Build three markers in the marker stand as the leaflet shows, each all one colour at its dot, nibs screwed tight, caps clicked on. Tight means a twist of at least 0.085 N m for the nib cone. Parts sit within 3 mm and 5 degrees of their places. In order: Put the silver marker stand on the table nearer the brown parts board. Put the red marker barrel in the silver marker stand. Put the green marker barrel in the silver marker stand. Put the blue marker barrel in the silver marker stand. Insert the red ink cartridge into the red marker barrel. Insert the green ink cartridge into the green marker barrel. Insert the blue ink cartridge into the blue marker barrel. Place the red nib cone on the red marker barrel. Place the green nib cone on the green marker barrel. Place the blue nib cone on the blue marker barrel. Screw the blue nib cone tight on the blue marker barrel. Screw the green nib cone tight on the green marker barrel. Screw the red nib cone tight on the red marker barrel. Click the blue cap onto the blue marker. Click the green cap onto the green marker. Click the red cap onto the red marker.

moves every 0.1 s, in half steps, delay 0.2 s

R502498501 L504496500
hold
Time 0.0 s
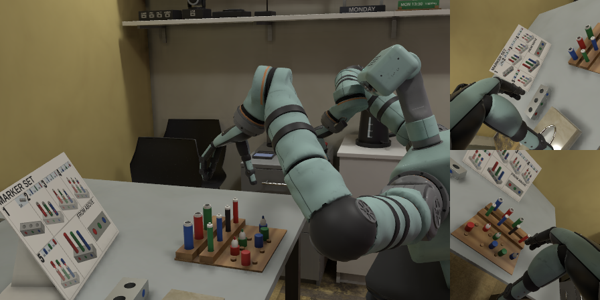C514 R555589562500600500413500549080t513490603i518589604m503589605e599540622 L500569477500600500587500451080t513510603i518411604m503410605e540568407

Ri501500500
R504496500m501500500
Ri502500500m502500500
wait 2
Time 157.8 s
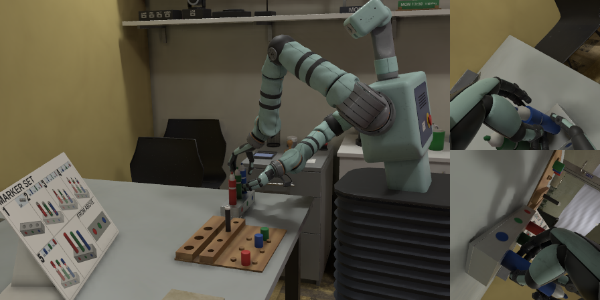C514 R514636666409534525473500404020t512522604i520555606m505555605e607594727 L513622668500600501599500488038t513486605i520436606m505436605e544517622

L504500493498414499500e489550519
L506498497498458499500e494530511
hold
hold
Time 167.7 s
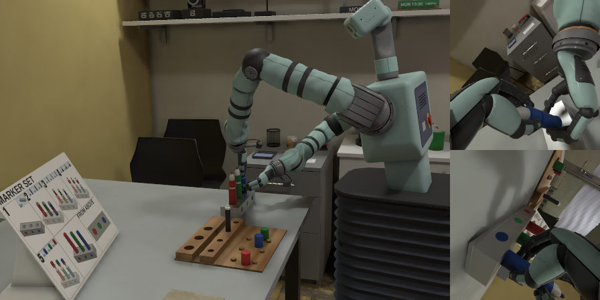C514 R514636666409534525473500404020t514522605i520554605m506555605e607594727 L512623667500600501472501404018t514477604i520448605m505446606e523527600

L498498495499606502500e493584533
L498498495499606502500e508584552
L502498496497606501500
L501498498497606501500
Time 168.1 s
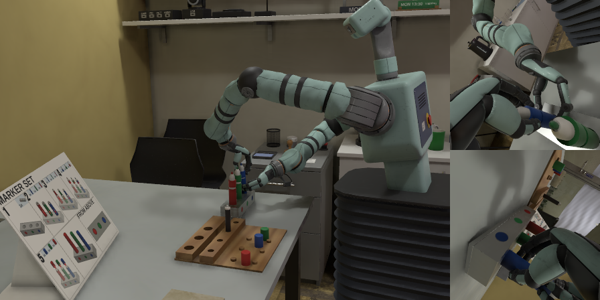C514 R514636666409534525473500404020t514522605i520554605m506555605e607594727 L512623666499600501411500455018t514477604i520448605m505446606e522543606

L503498499497606501500e558580586
Rt501515496i499494499m499494497 L505498498499592502500
L505498498499550502500
L506498497497516501500
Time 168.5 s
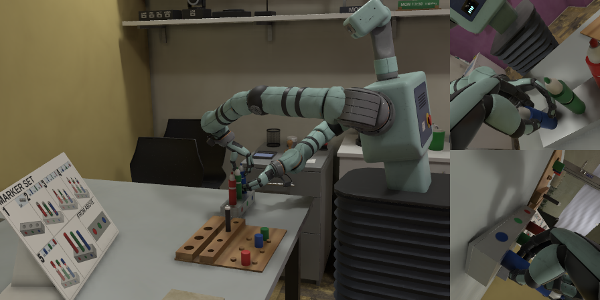C514 R514636666409534525473500404020t514522605i520554605m506555605e607594727 L512623666500600500405500532018t513477604i520448605m505445606e532556622

hold
hold
L505496496t499490497i499504499m500506497
R501496498 Lt500498500i500501500m500502500
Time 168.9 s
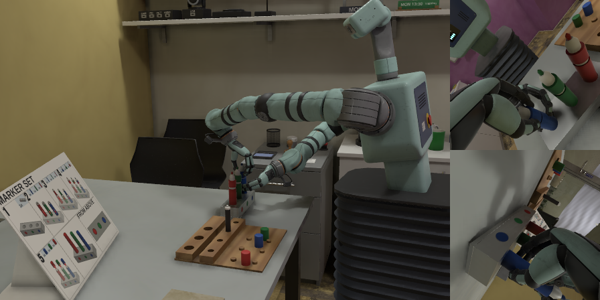C514 R514636666409534525473500404020t514522605i520554605m505555605e607594727 L512623666500600499411500545018t513477604i520448605m505446606e534559625

Rt500515496 L503494495t500501500i500499500m500499500e497510496
L503496495502492501500t500501500i500498500m500498500e488508489
L501500494502454501500t500501500i500498500m500498500
L503500495500416500500t500502500i500497500m500497500
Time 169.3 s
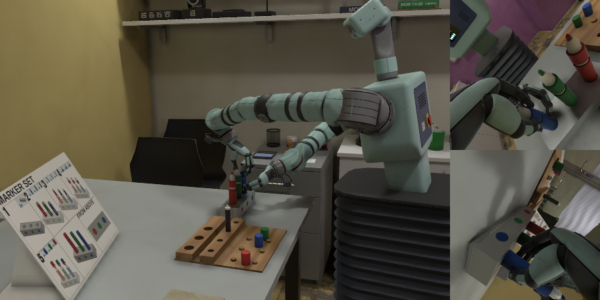C514 R514636666409534525473500404020t514522605i520554605m505555605e607594727 L512623667500600500410500543021t513479605i520447605m504444606e533559623

L503496495502398501500t500506500i500493500m500493500
L502494496502392501500t500507499i500491500m500491499
L501494498503392499500m501494499
L501494498503392499500t500503500e468474405
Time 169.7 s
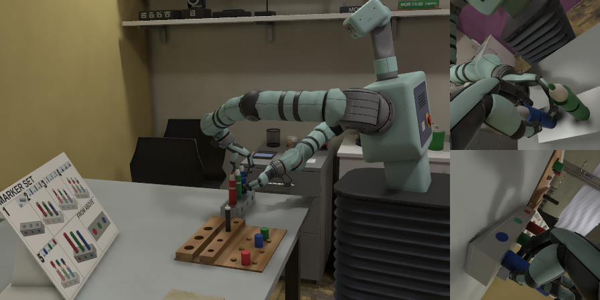C514 R514636666409534525473500404020t513522605i520554605m505555605e607594727 L512624666498600499404498473032t513483605i520440605m504438606e519553603

L503494499503392499500i500498500
L503496499503392499500
Rt499514496 L503498499503394499500
L507498499504398497500e537386552
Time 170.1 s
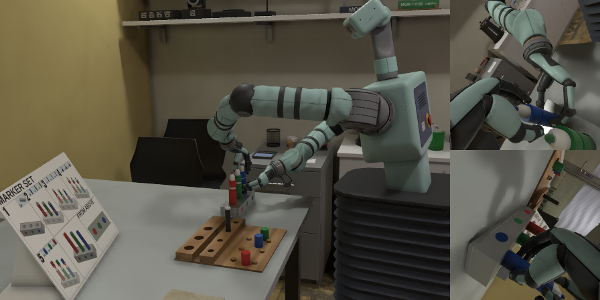C514 R514636666409534525473500404020t513522605i520554605m505555605e607594727 L512623667499600498454498411038t513486605i520436605m505435605e515544586

L507496499503410499500
L496494498501422503500
L496494498501428503500e564446583
L495496497499430502500e553468565
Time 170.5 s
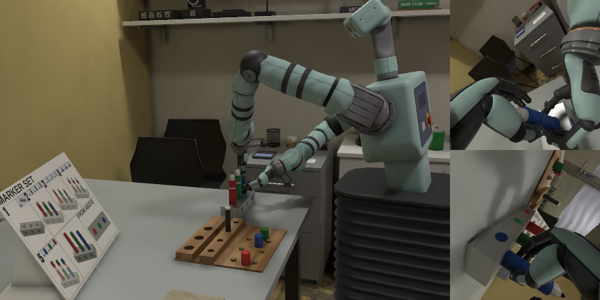C514 R514636666409534525473500404020t512522605i520554605m505555605e607594727 L513623667501600500515500401038t513486605i520436605m505435605e522525596

L494498494498432504500e544482553
L497498494498432504500e543488551
L498498495497422501500e552494560
L499496497499406502500e554502564
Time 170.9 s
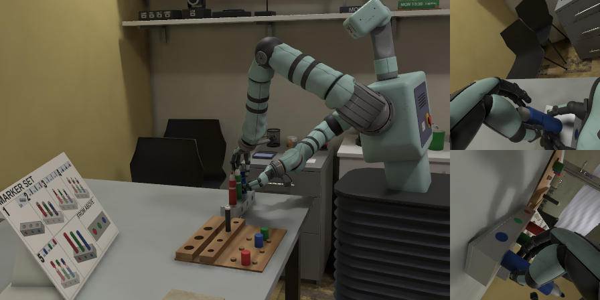C514 R514636666409534525473500404020t512522605i520554605m505556605e607594727 L512623667500600501567500426038t513486605i520436605m505435605e536516613

L499496497498396504500e531518547
L500498496499392502500e499540527
L501500494498392499500e480556516
Rt502514496m500493497 L501500494498394499500e491556525
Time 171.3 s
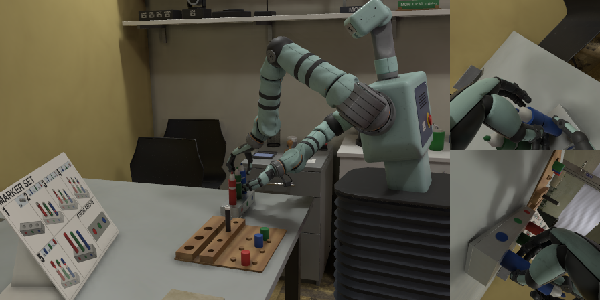C514 R514636666409534525473500404020t512522605i520554605m505556605e607594727 L511623667500600501600501494038t513486605i520436605m505435605e542519622

L503500495498426499500
L504498497497470501500
hold
L502496496
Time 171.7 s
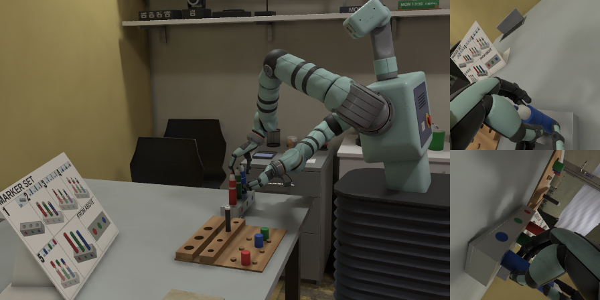C514 R514636666409534525473500404020t513522605i520554605m506555605e607594727 L511623667500600500589500546038t513486605i520436605m505435605e542526625

hold
hold
Lt500495500i500503500m500503500
Lt500494500i500504500m500504500
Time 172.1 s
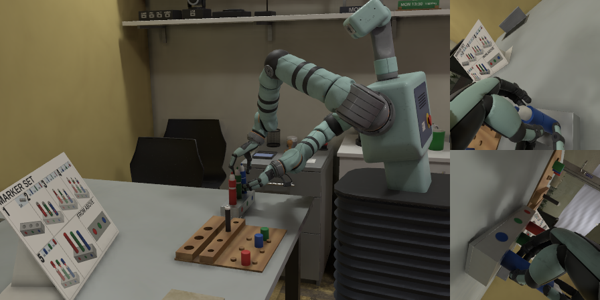C514 R514636666409534525473500404020t513522605i520554605m506555605e607594727 L511623667500600500589500546038t513486605i520436605m505435605e542526626

Li500504500m500504500
Lt500495500i500504500m500504500
Lt500495500i500504500m500504500
Li500504500m500504500
Lt500501499i500504500m500504500
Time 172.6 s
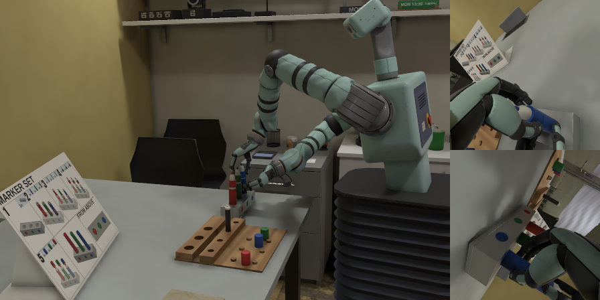C514 R514636666409534525473500404020t513522605i520554605m506556605e607594727 L511623667500600500589501546028t513481605i520441605m505440605e542526626

Li500504500m500504500
Li500504500m500504500
Lt500501500i500504500m500504500
Li500504500m500505500
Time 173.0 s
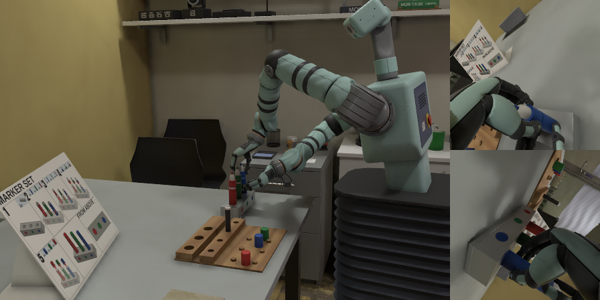C514 R514636666409534525473500404020t513523605i520554605m506556605e607594727 L511623667500600500589501546023t513481604i520445605m505445605e542526626

L503498499i499505500m500500501
L504498500500514500500t500498500i499500500m500501500
L503498499500554500500t500492499i499502499m500502499
L502498496500590500500t501488498i499503499m500505498e443492437
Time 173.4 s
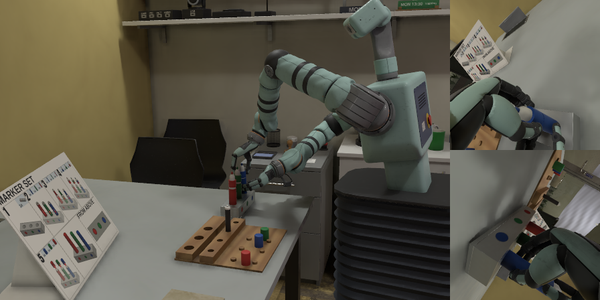C514 R514636666409534525473500404020t514522605i520554605m506555605e607594727 L512623667500600500590501544022t513483604i520449606m505447606e542526625

L504498497501604498500t500488497i499505498m500505497e412512406
L502498496501606498500t500488497i499506498m499506497
Rt499514496i499493498 L499498497501606498500t500487497i499508498m499507497
L501496498501606498500i499507498
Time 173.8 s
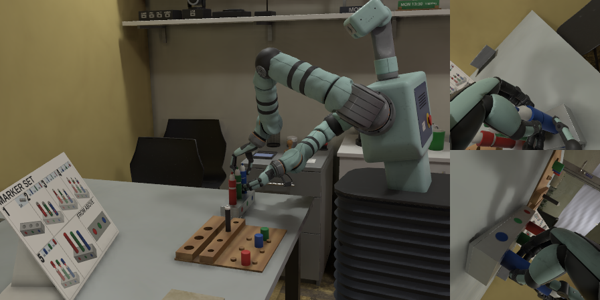C514 R514636666409534525473500404020t514522605i520554605m506555605e607594728 L512623667500600499598500479019t513480604i520448605m506448605e528526609

L502498496503606499500e467512427
L502498496503606499500
L501498498500606500500
L501498498501606498500
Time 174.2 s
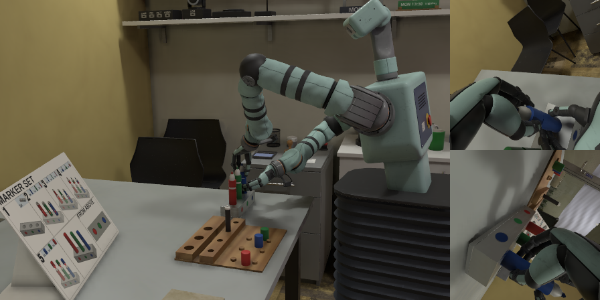C514 R514636666409534525473500404020t513523604i520554605m506556605e607594727 L512623667500600499552500414018t513479604i520449605m505448605e521527594

L502496501501606498500e518498546
Re499502497 L503496499500608500500e496536525
L502498496498608499500e481566510
L500498496498606499500e481582515
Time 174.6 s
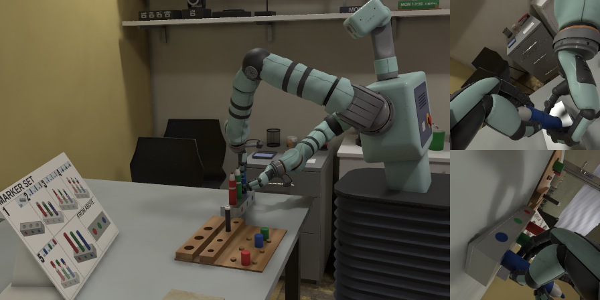C514 R514635666409534525473500404020t513522605i520554605m506555605e607594727 L513623668499600501472500404018t513480604i520449605m505448605e524527601

L498498495498604499500t499486497e494584531
L499498497497604501500
L501498498499604502500
L503500499499606502500e543582580
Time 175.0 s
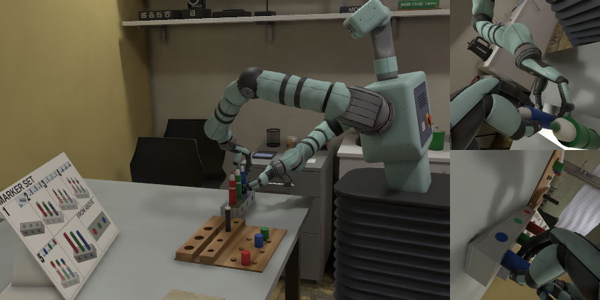C514 R514636666409534525473500404020t512522604i520554605m506555605e607594727 L512623667500600500411500455018t513479604i520449605m505448605e522543607

L503500499497606501500
L504498497497592501500e560578574
L504498500500552500500
hold
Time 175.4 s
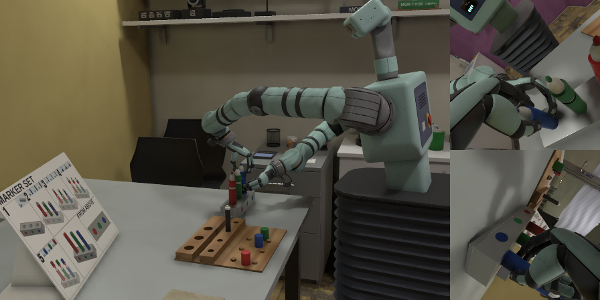C514 R514636666409534525473500404020t512522604i519554605m506555604e607594727 L512623667500600500406500533018t513479605i520448605m505448605e533558623

L505498496499502502500
hold
Rm500495498 Lt499488496
Lt499492498i499505499m500504499
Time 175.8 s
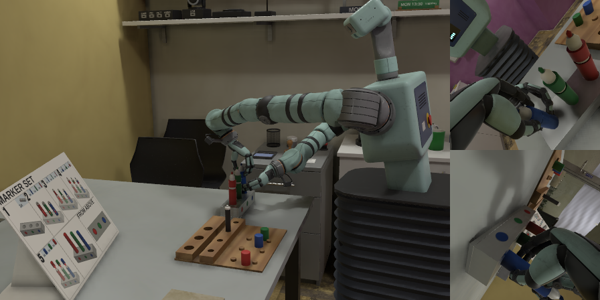C514 R514636666409534525473500404020t513522605i519554605m506555604e607594727 L512624667500600500411500546018t513479605i520448605m505448605e535561625

L505496496t500498500i500501500m500501500
Lt500501500i500499500m500499500
Lt500501500i500498500m500498500
L503496495502486501500t500502500i500498500m500498500
L501500494502446501500t500502500i500498500m500497500
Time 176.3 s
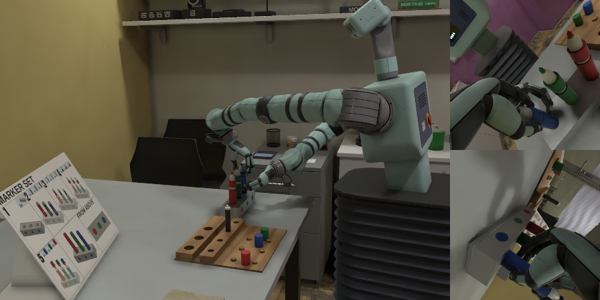C514 R514636666409534525473500404020t513522605i519554605m506555604e607594727 L512623667500600499411500546020t513480605i520447606m505447605e535560625

L502500492500410500500t500506500i500491500m500492500e431474414
L503496495500396500500t500506500i500488499m500490500e429478393
L502492496503392499500t500504500i500491499
L501494498503392499500i500496500m501496500
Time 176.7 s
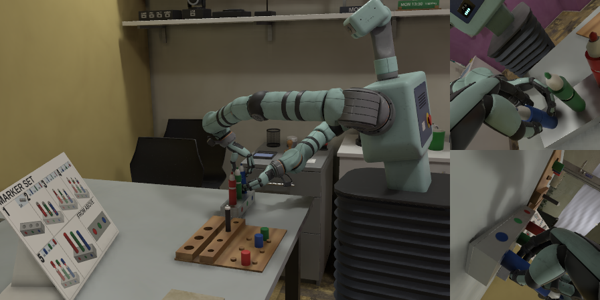C514 R514636666409534525474500404020t512522604i519554605m506555604e607594727 L512624667499600499400499500030t513484605i520441606m505441605e522554608

L501494498503394499500
L501494498503394499500i500501500
L501496498503392499500t500499500e496440452
Rt502515495 L504498500503394499500
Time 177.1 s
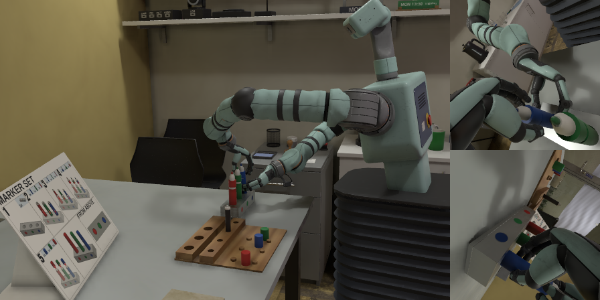C514 R514636666409534525473500404020t512522604i520554605m506555604e607594727 L512624667499600498432498426039t513487605i520434606m505435605e515547587

L508498502503400499500
L504496500502412501500
L498494499501422503500e578416608
L495494497501428503500e563452580
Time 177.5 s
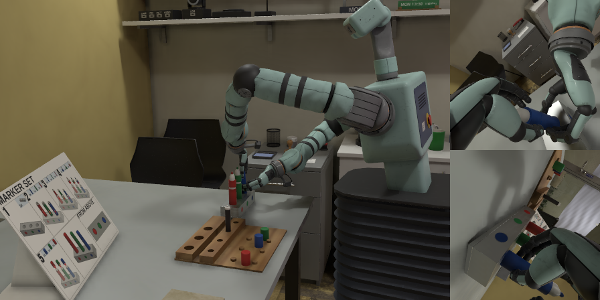C514 R514636666409534525473500404019t513523604i520554605m506556604e607594727 L513624667501600500504500400038t513486605i520436605m506435605e523524598

L494496494498430504500e547478560
L496498495498432504500e542488553
L497498496499428502500e547490555
L499498497497414501500e558496566
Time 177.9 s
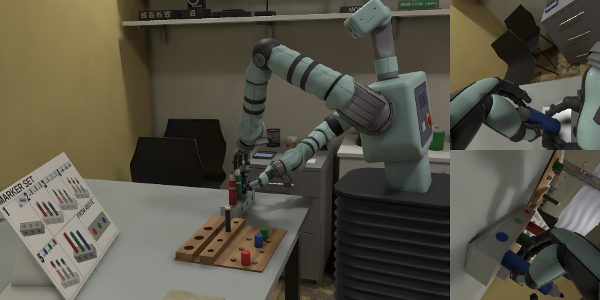C514 R514636666409534525473500404019t513523604i520554605m506556604e607594727 L512623667501600501556500417037t513486605i520436605m506435605e535516611

L500498500499400502500e549510561
L502498501499396502500e518526537
L502498496497394501500e489548521
L501500494497394501500e487554520
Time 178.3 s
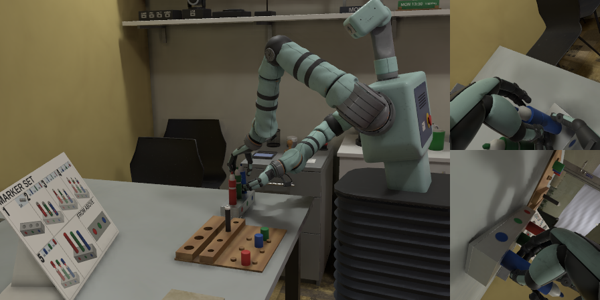C514 R514636666409534525473500404019t513523604i520554605m506556604e607594727 L512623667500600502596501472037t513486605i520436605m506435605e543518621

L503500495498404499500e496550528
L505498498498444499500
hold
L501498498499498502500
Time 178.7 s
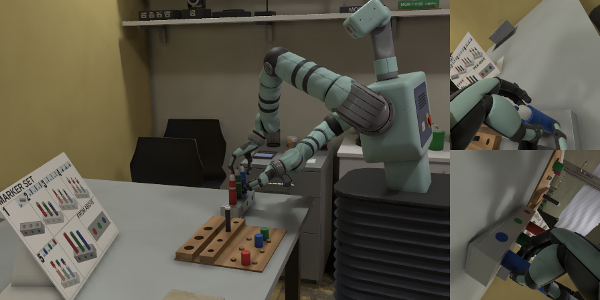C514 R514636666409534525473500404019t513523604i520554605m506556604e607594727 L512624667500600500590500543037t513486605i520436605m506435605e542526625

hold
L501496498
Rt502517495i499491497m499492498 Lt500496500i500503500m500503500
Rt502522493i499489497m499489497 Lt500495500i500505500m500505500
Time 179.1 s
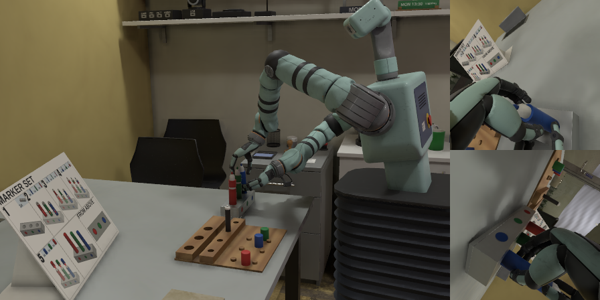C514 R514636666409534525473500404019t513523604i520554605m506556604e607594727 L512624667500600500589501546037t513486605i520436605m506435605e542526626

Rt502522492i499489496m499489496 Lt500495500m500505500
Rt502523492i498488496m499488496 Lt500495500i500504500m500505500
Ri498488496m499488495 Lt500495500i500504500m500505500
Li500504500m500505500
